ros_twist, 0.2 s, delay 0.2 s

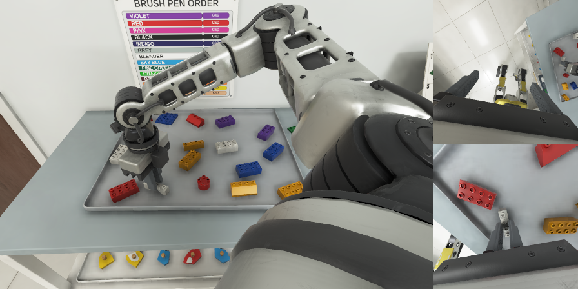R 413 -245 36, 0 0 -100, 27 -96 0, 14. L 374 153 388, 0 0 -100, 0 -100 0, 110. Base. Head -53 41. Camera 91 -68 443, 46 -61 -65, -80 -60 0

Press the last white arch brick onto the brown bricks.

right_twist: {linear: {x: 0.000, y: 0.000, z: 0.014}, angular: {x: 0.00, y: 0.00, z: 0.00}}
right_gripper: {position: 0.000}
left_twist: {linear: {x: 0.000, y: 0.000, z: 0.000}, angular: {x: 0.00, y: 0.00, z: 0.00}}
left_gripper: {position: 0.110}
cmd_vel: {linear: {x: 0.000, y: 0.000}, angular: {z: 0.00}}
head: {pan: 0.00, tilt: 0.00}
